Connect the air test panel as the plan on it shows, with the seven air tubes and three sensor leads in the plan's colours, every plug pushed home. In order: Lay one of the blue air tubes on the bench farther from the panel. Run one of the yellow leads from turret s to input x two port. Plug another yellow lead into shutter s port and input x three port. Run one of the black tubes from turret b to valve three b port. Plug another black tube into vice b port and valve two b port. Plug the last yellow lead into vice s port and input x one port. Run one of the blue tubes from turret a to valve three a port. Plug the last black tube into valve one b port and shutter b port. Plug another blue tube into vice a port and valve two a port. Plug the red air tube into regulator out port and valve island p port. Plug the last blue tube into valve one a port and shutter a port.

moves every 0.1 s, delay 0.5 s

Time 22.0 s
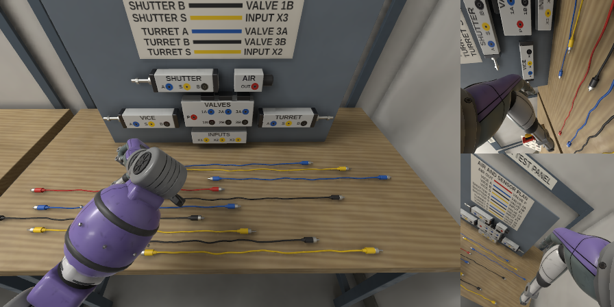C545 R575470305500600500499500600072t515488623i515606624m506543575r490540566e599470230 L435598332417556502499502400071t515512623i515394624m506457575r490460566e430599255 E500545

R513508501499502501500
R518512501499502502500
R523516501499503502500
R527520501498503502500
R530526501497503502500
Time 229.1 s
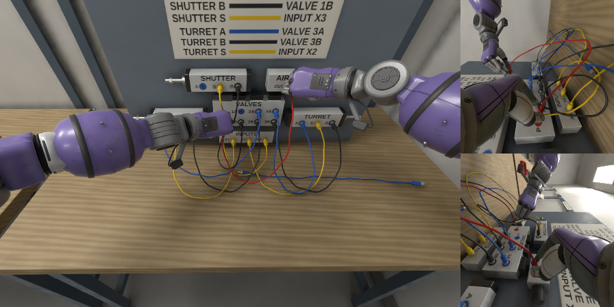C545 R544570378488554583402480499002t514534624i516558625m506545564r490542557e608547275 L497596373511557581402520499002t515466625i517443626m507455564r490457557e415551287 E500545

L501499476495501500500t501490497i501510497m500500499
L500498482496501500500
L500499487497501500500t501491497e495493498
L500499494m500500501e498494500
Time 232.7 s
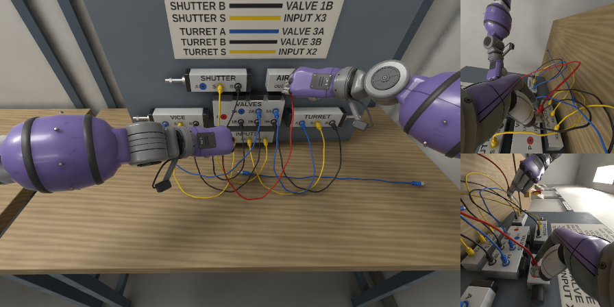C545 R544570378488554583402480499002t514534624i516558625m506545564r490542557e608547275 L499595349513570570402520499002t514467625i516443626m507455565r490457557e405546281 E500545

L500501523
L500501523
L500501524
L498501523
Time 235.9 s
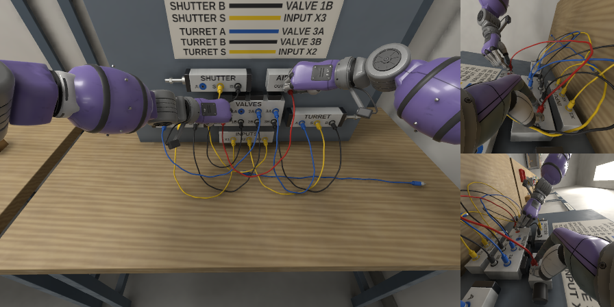C545 R544570381484563576402480496002t515534624i516558625m506545564r490542558e603547280 L497595381515569571402520501002t514467625i516443626m507455565r490457557e429528297 E500545

Rt501514495i502486494 Lt501484495i502515494m500500498
Lt502483495i503516494
R500500502i502486495m500500499 L499501502t502482494i503517493
R500500503 L499501503
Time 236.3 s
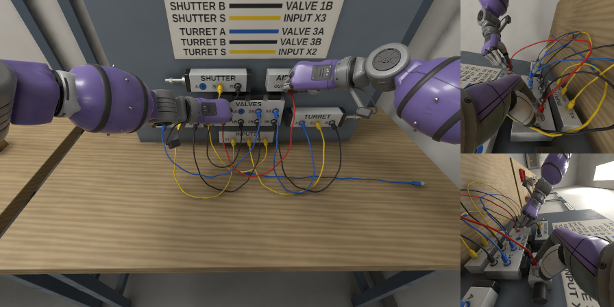C545 R544570381484563576402480496002t515534624i516557625m506545564r490542557e603547280 L497595381515569571402520501002t515467625i516444626m507455565r490457557e430528297 E500545

hold
R500501503
hold
hold
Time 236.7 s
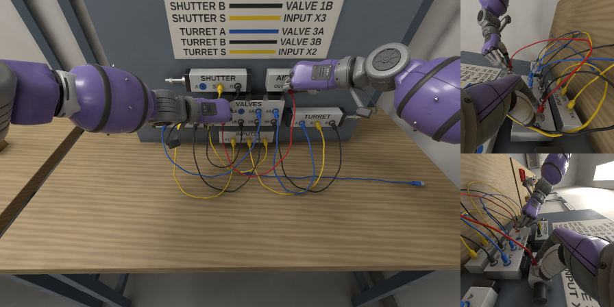C545 R544570381484563576402480496001t515534624i516557625m506545563r490543556e603547280 L497595381515569571402520501002t515466625i516444626m507455563r490457556e430528297 E500545

hold
R501500504 L499500504
R501500505t501522492i504479491m500500501 L499500506t503475490i505524489m500500501
R501501506t502529488i505473486 L498500506t503468486i506531484
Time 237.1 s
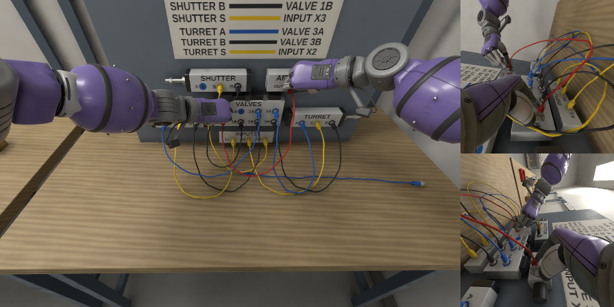C545 R544570381484563576402480496001t515535624i516557625m506545563r490543556e603547281 L497595381515569571402520501001t515466625i516444626m507455563r490457556e430528297 E500545

R502501508t502529487 L498501507t503468486
R502501508t502529487i506472485m500500499 L498501508m500500499
R501501509 L498501509i506531483
R501502510 L498501510
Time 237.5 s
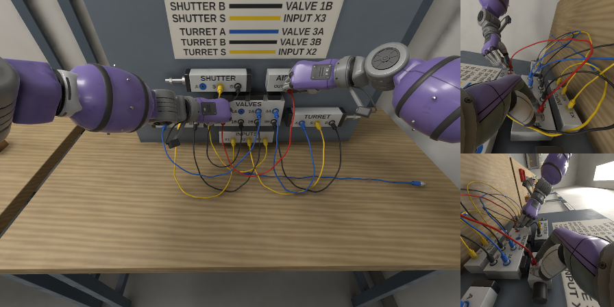C545 R544570382484563576402480496001t516535624i516557625m506545563r490543556e603547281 L497595382515569571402520501001t515466625i516444626m507455563r490457556e430528298 E500545

R502502511 L498501511
R502502512 L498502512
R502502513t503530486i506473486 L498502512e505502501
Le503503501
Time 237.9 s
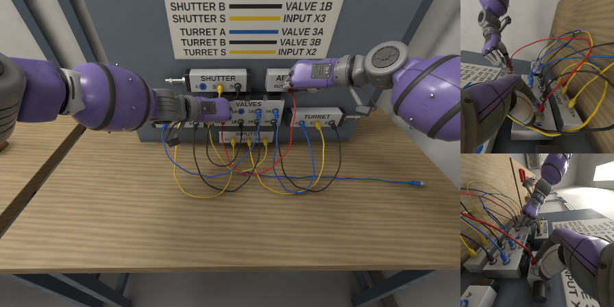C545 R544570383484563576402480496000t516535624i517557625m507545563r490543556e602547282 L497595383515569571402521501001t515465624i517444626m507455563r490457556e432528298 E500545

L497502509
hold
hold
hold
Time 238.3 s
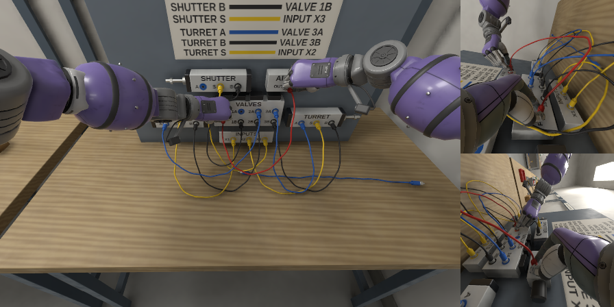C545 R544570384484563575402480496000t516535624i516556625m507545562r490543556e601547283 L497595384516568571402521502001t516466625i516444626m507455563r490457556e433528299 E500545

hold
hold
hold
hold
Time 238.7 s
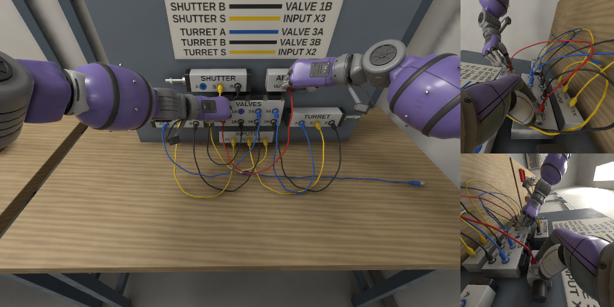C545 R544570385483564575402480496000t518536624i516557625m507545562r490543556e600547284 L497595385516568571402521502001t517466625i516444626m507455563r490457556e433529299 E500545

hold
R502502505t501526489i505475488 L498501506t502468485
R501502503t500512496i502488496 L498501503t502473488i505526487m500500502r500500501
R501502503t501500500i500501500 L498501503t500487495i502511495m500500504r500502505
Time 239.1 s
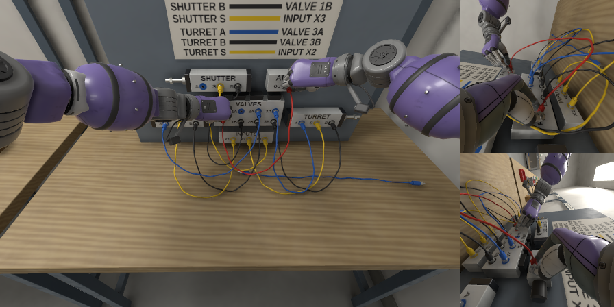C545 R544570385483564575402480496000t518536624i516557625m507545562r490543556e600547284 L497595385516568571402521502001t517466625i516444626m507455563r490457556e433529299 E500545

R502501502t500499500 L498501503t499501499i499496499m499500506r500501505
R502497496500501500500t500499500i500501500 L498499500t499505500i499492500m499501509r500502507
R503493489500502500500t500498500i500501500e513490491 L498496497t498506501i498492500r500501507
R504488480500503499500t500496500i500502500 L498494494t499505501i499494500m500501504r500501507
R505485474500505499500t500497500i500502499 L499493492t500502500i500498500m500500502r500500505
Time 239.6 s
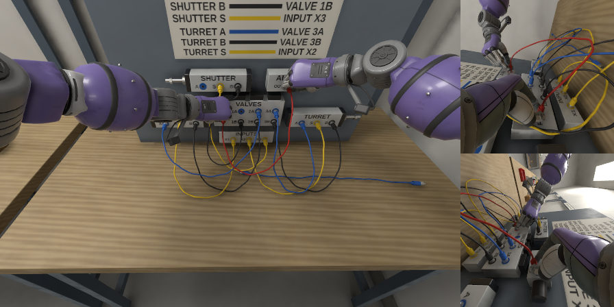C545 R544570384484563576402480496000t517535624i516557625m507545562r490543556e601547283 L497595384515568571402521501001t516465624i516444626m507455563r490457556e432529298 E500545

R505487470499509499500t499497500m500500502r500498504 L499493490i500501500
R506490468499512498500t498499500i499502500m500499507r500499505 L499492488t500499500
R507493465499514498500t498499500m500499505r500499505 L499491487r499500500
R507495464499516498500m500499507r500499505 L499492486r499500499
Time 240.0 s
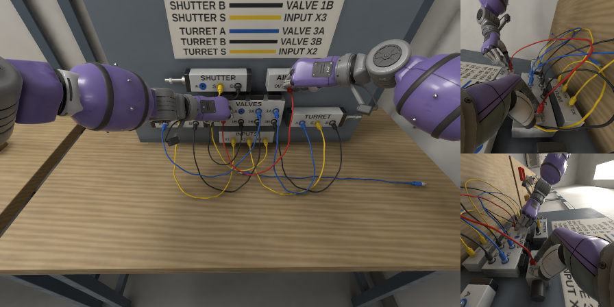C545 R545569381485563576402480498004t518534624i516560625m507545562r490543556e604546280 L496595383515568571402520501008t515469624i515437625m506456573r490460564e430528297 E500545

R509498467498517498500m500500505r500499504 L500493484r500500498
R512501474499518498500m500500505r500499504 L500494483r500500498
R516507481499519498500t499500500 L501495481r500500498
R518512488499518498500 L502496479r500500499
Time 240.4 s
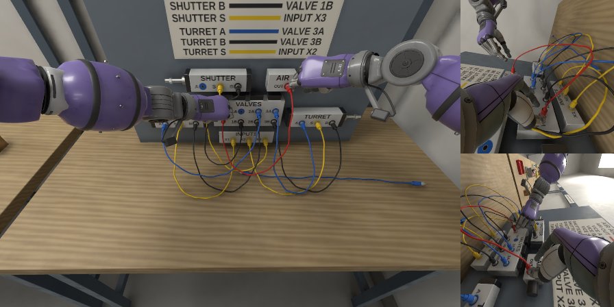C545 R547564371494564577402482508008t517530624i516562624m507544564r490542558e614537270 L496592380515569571402520501010t515471624i515435625m506456574r490460569e426526295 E500545

R521517493499519498500m499501501 L503497477
R521520497500518497500 L503498476
R522521499499518497500 L503497475
R523522499499519497500 L503497474500499501500
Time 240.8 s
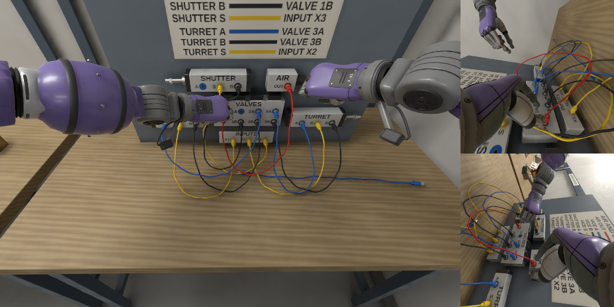C545 R553563356517565574407486534008t516530624i515564625m507543572r490541565e620536261 L496589372515569571402520501009t515470625i515436625m506456574r490460567e419526292 E500545

R523522499499519497500 L503497474
R523523498499518497500e496507506 L502498474500498501500
R523522498499518497500 L501498475501496501500
R523521499499518497500 L501498476501495501500
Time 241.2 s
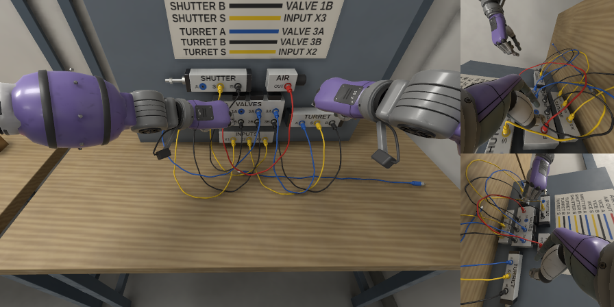C545 R562569352538564567419489557009t515530624i515564625m506544574r490541566e621539259 L497587363515569571402520501009t515470625i515436625m506456574r490460567e411531288 E500545

R523522499499519497500 L502498478501494502500
R523522499499518497500 L501498482501493502500
R523522499499518497500 L501499485501494502500
R524522499499518497500 L500499486501494502500
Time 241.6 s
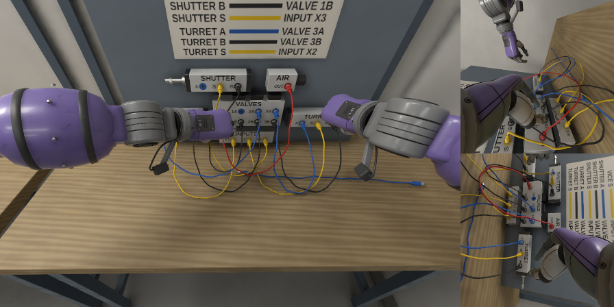C545 R572578351557563553436493577009t515530624i515564625m506544574r490541566e619543261 L498586352512569572402519499009t515470625i515436625m506456574r490460567e405537283 E500545

R523522499500518497500 L500500487500495502500
R522521500500517498500 L500499488500495502500
R521520500499516498500e490507510 L501500489501495502500
R519517500499515498500 L501499490501495501500
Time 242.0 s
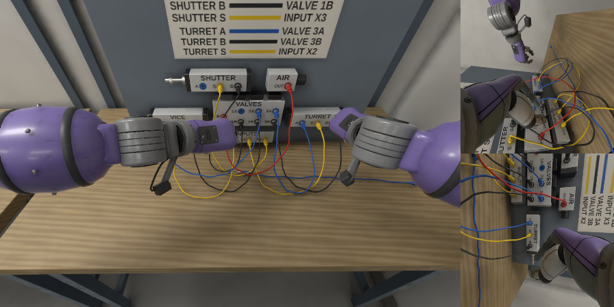C545 R582586350570561537456495590009t515530624i515564625m506544574r490541566e617547264 L498585344506568573402517492009t515470625i515436625m506456574r490460567e403544280 E500545

R516514500499512498500 L500499492501496501500
R513513499499510498500 L500500493500497501500
R511510499500508499500 L500500494500497501500
R509508500500507499500 L500499494
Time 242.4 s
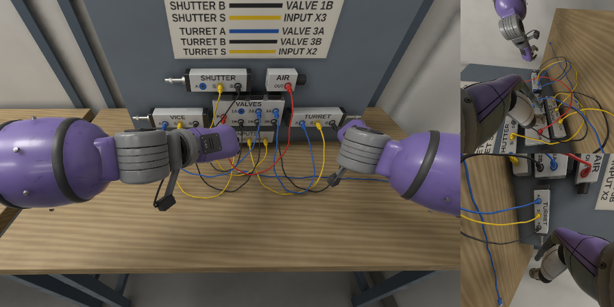C545 R592595348579559517480497598009t515530624i515564625m506544574r490541566e613552267 L497585338498567574402514484009t515470625i515436625m506456574r490460567e403546280 E500545

R505504500 L500499496500499501500
hold
R500500500
hold
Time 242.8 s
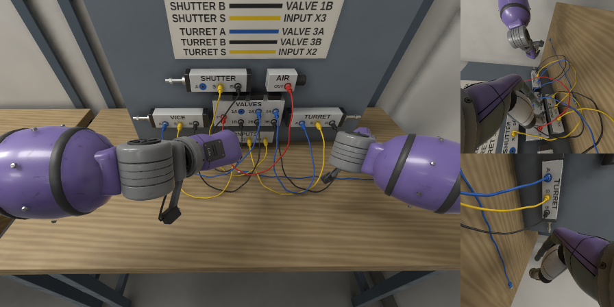C545 R600603348582557499502499600009t515530624i515564625m506544574r490541566e609555271 L497585334491566574403513477009t515470625i515436625m506456574r490460567e404548280 E500545

hold
B500497500
B500492500
B500486500
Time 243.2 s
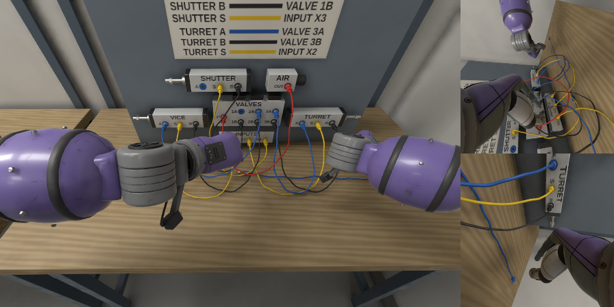C545 R603605347583556493509499600009t515530624i515564625m506544574r490541566e608556272 L497584332489566574404512475009t515470625i515436625m506456574r490460567e405549281 E500545

B500480500
B500474500
B501470500
B501467500
B500465500
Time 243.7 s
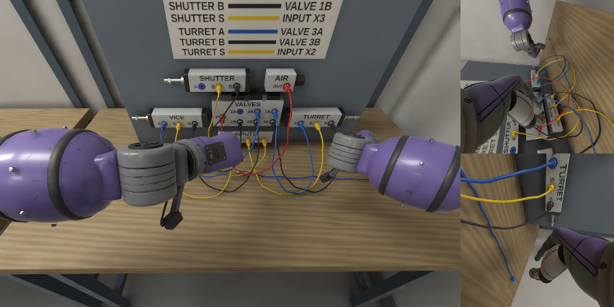C545 R603605347583556494508499600009t515530624i515564625m506544574r490541566e608556271 L497584332489566574404512475009t515470625i515436625m506456574r490460567e405549281 E500545

B500464500
B500464500
B500465500
B500467500
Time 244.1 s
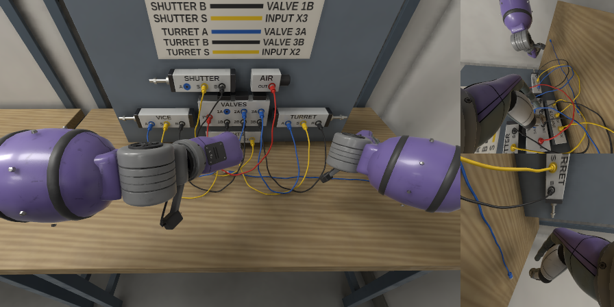C545 R603605348583556494508499600009t515530624i515564625m506544574r490541566e606556272 L497584332489566574404512475009t515470625i515436625m506456574r490460567e403549281 E500545

B501470500
B501474500
B500479500
B500485500
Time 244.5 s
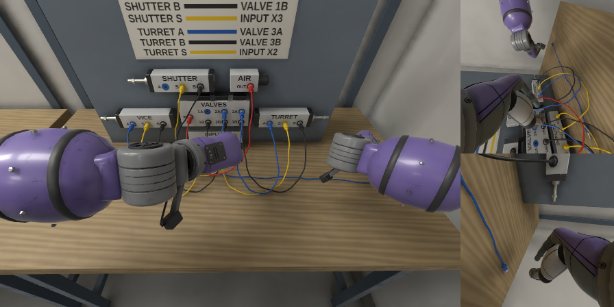C545 R603605348583556494508499600009t515530624i515564625m506544574r490541566e606556272 L497584332489566574404512475009t515470625i515436625m506456574r490460567e403549281 E500545

B500490500
hold
hold
hold
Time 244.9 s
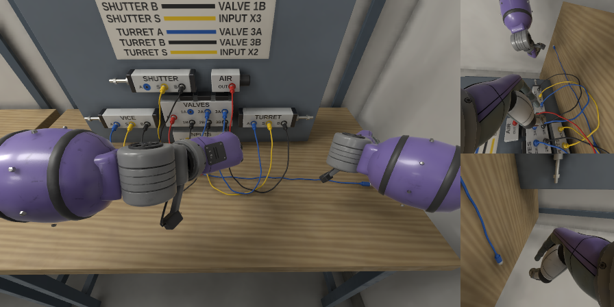C545 R603605347583556494508499600009t515530624i515564625m506544574r490541566e607556271 L497584332489566574404512475009t515470625i515436625m506456574r490460567e404549281 E500545

hold
hold
R500502500
R500508500
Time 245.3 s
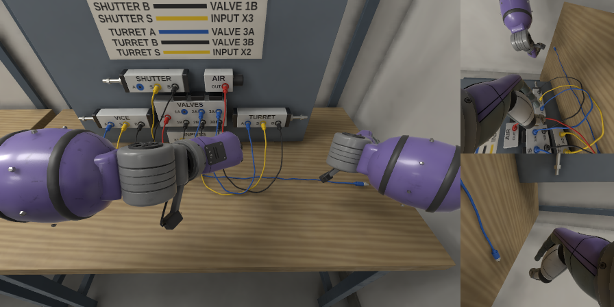C545 R603605348583556494508499600009t515530624i515564625m506544574r490541566e608556271 L497584332489566574404512475009t515470625i515436625m506456574r490460567e405549281 E500545

R500515500
R500522500
R500527500i501500500
R500528500
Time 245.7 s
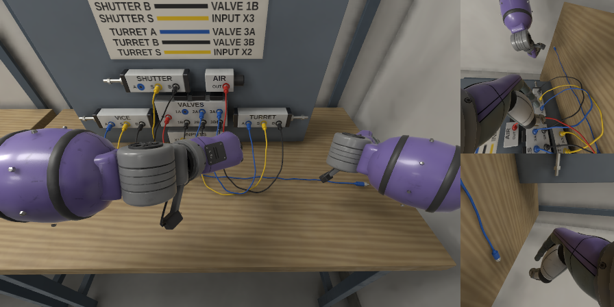C545 R603605347583556494508499600009t515530624i515564625m506544574r490541566e608556271 L497584332489566574404512475009t515470625i515436625m506456574r490460567e405549281 E500545

R500525500
R500522500i499500500
R500517500
R500510499
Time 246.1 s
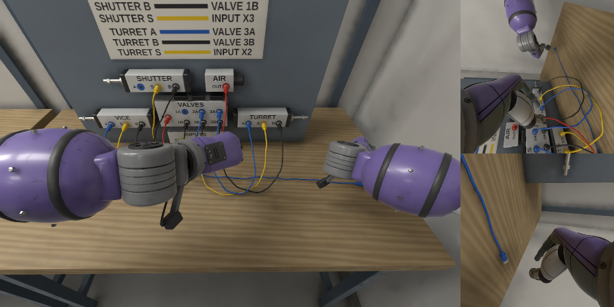C545 R603612348583556493508499600009t515530624i515564625m506544574r490541566e607559272 L497584332489566574404512475009t515470625i515436625m506456574r490460567e405549281 E500545

R500503500
hold
hold
R499505499
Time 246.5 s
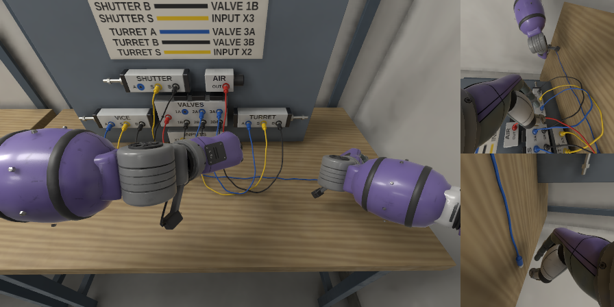C545 R603622348583556493508499600009t515530624i516564625m506544574r490541566e604564272 L497584332489566574404512475009t515470625i515436625m506456574r490460567e405549281 E500545

R499510499
R499513499e496503503
R500513500
R500510501
R500508500
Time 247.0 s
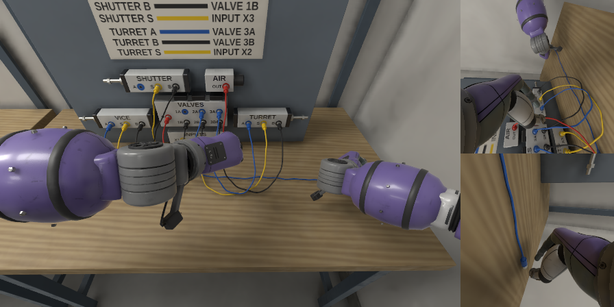C545 R603624348583556494508499600009t515530624i515564625m506544574r490541566e603565272 L497584332489566574404512475009t515470625i515436625m506456574r490460567e405549281 E500545

hold
hold
hold
Rt501504500i500496500
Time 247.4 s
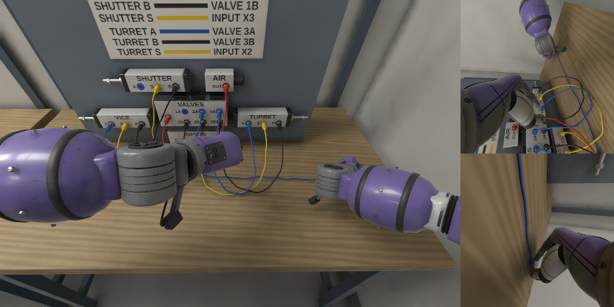C545 R602629347583556494508499600009t515530624i515564625m506544574r490541566e601566273 L497584332489566574404512475009t515470625i515436625m506456574r490460567e405549281 E500545

hold
Ri501495500
Rt501504500i501494500
Ri501494500
Rt500503500i501493499
Rt501501499
